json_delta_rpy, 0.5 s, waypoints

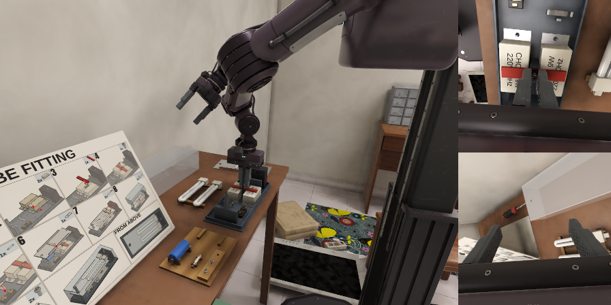R 588 -109 266, 56 42 -71, -29 -70 -65, 90. L 371 -58 55, 0 0 -100, 99 -13 0, 8. Base. Camera 214 703 454, 25 -90 -35, -96 -28 2

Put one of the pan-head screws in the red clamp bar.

{"right": {"position": {"x": 0.1, "y": 0.0, "z": -0.1}, "rotation": {"roll": -0.1, "pitch": 0.0, "yaw": 0.0}}, "left": {"position": {"x": -0.6, "y": 0.1, "z": -4.1}, "rotation": {"roll": 0.2, "pitch": -0.1, "yaw": -6.5}, "grip": 0.00}, "base": {"forward": -0.1, "left": -0.1, "turn_left": 0.0}}
